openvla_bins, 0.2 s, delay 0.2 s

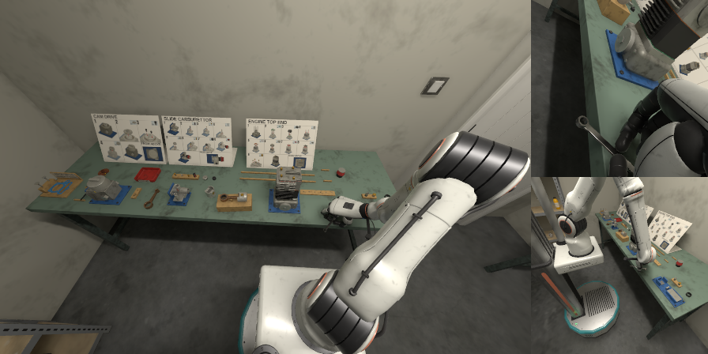R 338 226 904, -2 58 82, -82 -48 32, 0, tips 25 52 154, 26 79 156, 9 62 94, -14 59 84, -30 58 76. Base. Head 3 49. Camera 1632, 0 -65 -76

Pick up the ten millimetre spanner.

128 128 128 128 128 128 33 128 125 129 128 131 128 128 128 132 127 129 130 128 129 130 128 128 128 128 128
